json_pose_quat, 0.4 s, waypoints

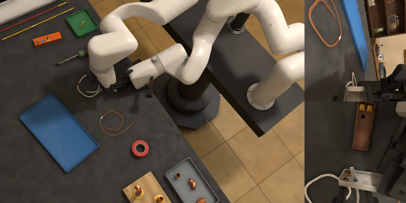R 618 -70 65, -2 2 -100, -6 100 2, 24. L 568 -27 56, 95 -17 -27, 23 -24 94, 24. Camera 926 374 1247, -32 -21 -92, -78 61 13
{"right": {"position": [0.618, -0.070, 0.065], "rotation": [0.011, 0.031, -0.999, -0.009], "gripper": 0.024}, "left": {"position": [0.568, -0.027, 0.056], "rotation": [0.422, 0.659, 0.451, 0.430], "gripper": 0.024}}

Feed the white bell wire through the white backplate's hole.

{"right": {"position": [0.619, -0.084, 0.082], "rotation": [0.042, 0.022, -0.990, -0.130]}, "left": {"gripper": 0.000}}
